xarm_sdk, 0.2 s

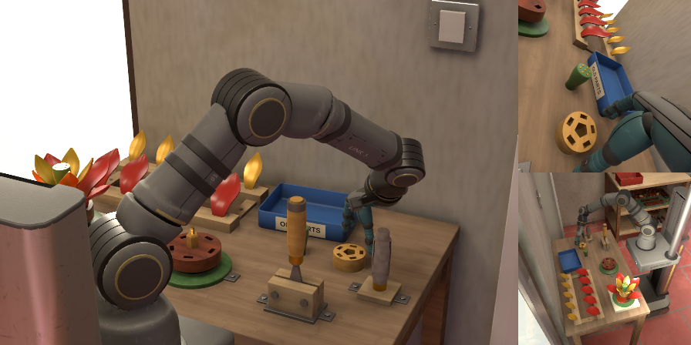R 509 -168 858, 0 0 -100, 66 75 0, 78, tips 13 -7 104, 18 82 106, 3 86 105. Base. Camera -697 -588 1592, 80 41 -43, 45 -89 -1
arm.set_servo_cartesian([509.1, -168.2, 857.8, 180.0, 0.0, 138.8])
arm.set_gripper_position(826)
arm.move_thumb(12.7, -6.9, 104.4)
arm.move_index(17.6, 82.4, 106.3)
arm.move_middle(3.4, 85.7, 105.2)
base.move(0.0, 0.0, 0.0)

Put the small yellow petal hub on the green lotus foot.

arm.set_servo_cartesian([501.6, -157.5, 858.5, 179.5, -0.1, 147.8])
arm.move_thumb(12.7, -6.5, 104.2)
arm.move_index(17.8, 85.5, 105.1)
arm.move_middle(3.4, 85.3, 105.3)
base.move(-0.1, 0.0, 0.0)
